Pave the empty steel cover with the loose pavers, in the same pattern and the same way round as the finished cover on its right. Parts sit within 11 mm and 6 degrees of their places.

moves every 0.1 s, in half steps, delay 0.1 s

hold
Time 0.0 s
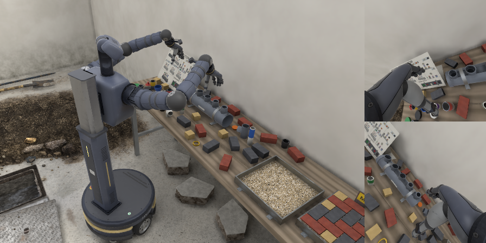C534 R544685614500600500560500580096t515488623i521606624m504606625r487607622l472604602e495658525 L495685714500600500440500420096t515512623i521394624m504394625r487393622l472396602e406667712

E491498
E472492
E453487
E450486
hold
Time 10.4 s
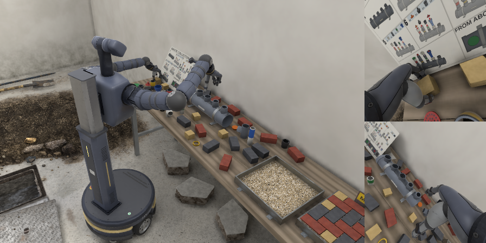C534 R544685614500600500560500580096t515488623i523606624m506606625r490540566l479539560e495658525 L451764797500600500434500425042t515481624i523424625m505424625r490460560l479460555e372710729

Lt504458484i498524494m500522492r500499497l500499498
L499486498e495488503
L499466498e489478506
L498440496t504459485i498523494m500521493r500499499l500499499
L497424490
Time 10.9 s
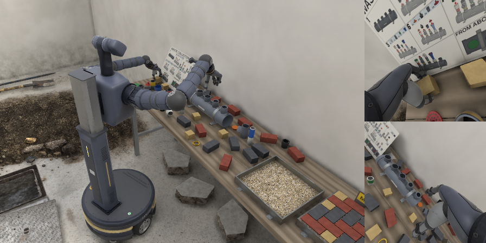C534 R544685614500600500560500580096t515488623i523606624m506606625r490540566l479539560e495658525 L450758796500600500434500425042t515481624i524425625m506424625r490459557l478459552e370707730

L495410482t504460485i498522494m499521493r500499499l500499499
L490408473t503460486r500498499
L490406469t503461486
L489408467
L489408467t504461486m499520493e475462504
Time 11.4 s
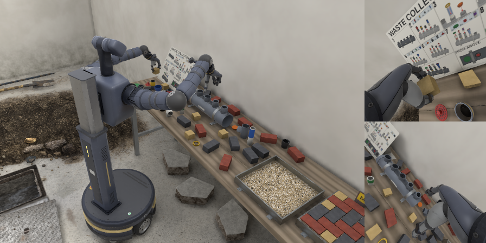C534 R544685614500600500560500580096t515488623i523606624m506606625r490540566l479539560e495658525 L448734789500600500434500425042t515482624i524425625m506424625r490457556l478458551e363698733

L490410465e477458503
L486430453e472468504
L481460440
L480484442
L485494456
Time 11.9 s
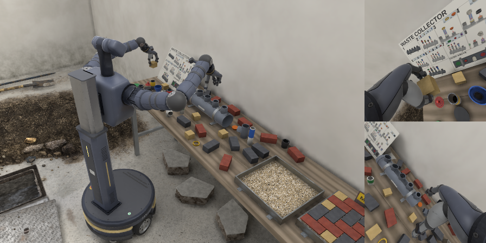C534 R544685614500600500560500580096t515488623i523606624m506606625r490540566l479539560e495658525 L444719776500600500434500425042t515482624i524425625m506424625r490457556l478458551e354692733

L492500473
R500500500
hold
L500498500500502500500
hold
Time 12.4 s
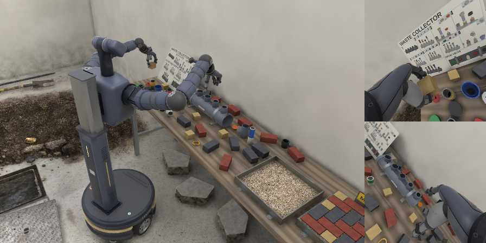C534 R544685614500600500560500580096t515488623i523606624m506606625r490540566l479539560e495658525 L443719773500600500433500425042t515482624i524425625m506424625r490457556l478458551e352692733

hold
B500500498
B500500493
B500500485
B500500477
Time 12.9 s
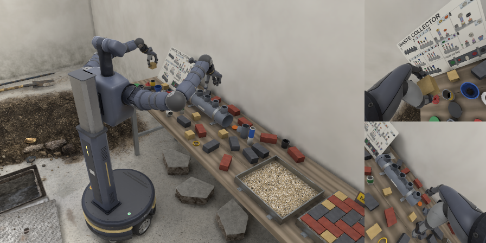C534 R544685611500600500562500579096t515488623i523606624m506606625r490540566l479539560e494658523 L447719772500600500432500427042t515482624i524425625m506424625r490457556l478458551e355692734

R500500496 B500500470
L502498496 B500500464
B500500458
L502498499 B500500452
B500500447
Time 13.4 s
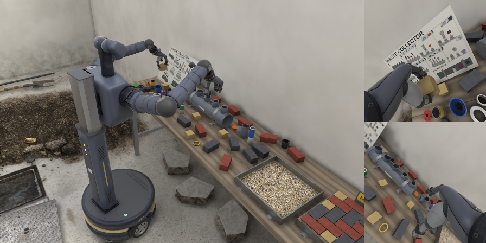C534 R544685588500600500572500569096t515488623i523606624m506606625r490540566l479539560e481658509 L470719762500600500422500437042t515482624i524425625m506424625r490457556l478458551e374692738

R500500497 B500500441
B500500436
L500498497t505460486r499500500 B500500432
B500500428
B500500424
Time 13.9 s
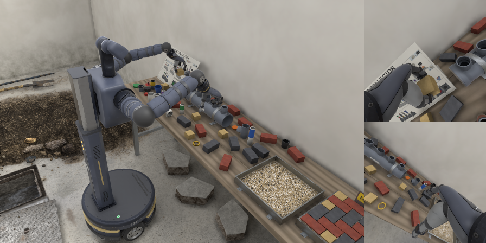C534 R536685551500600500587500549096t515488623i523606624m506606625r490540566l479539560e456659490 L507719737500600500409500458042t515482624i524425625m506424625r490457556l478458551e407692737

R498498499 B500500421
B500500419
B500500417
R498500499 B500500416
B500500415
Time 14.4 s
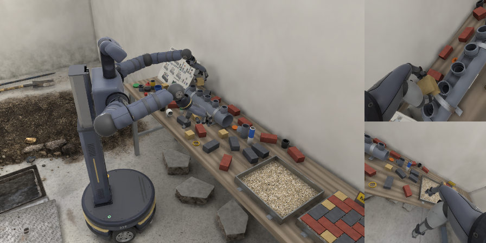C534 R513685510500600500598500521096t515488623i523606624m506606625r490540566l479539560e418659475 L542719696500600500401500488042t515482624i524425625m506424625r490457556l478458551e447692726

B500500415
B500500415
B500500416
L500498500 B500500418
B500500421
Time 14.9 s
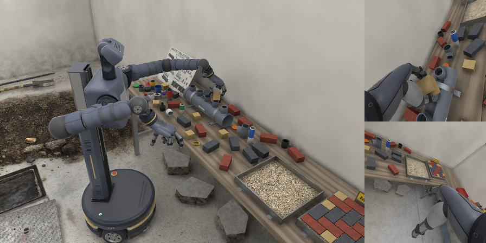C534 R478685476500600500599500489096t515488623i523606624m506606625r490540566l479539560e377659472 L563719643500600500402500519042t515482624i524425625m506424625r490457556l478458551e483692702

B500500424
B500500427
B500500430
B500500435
B500500440
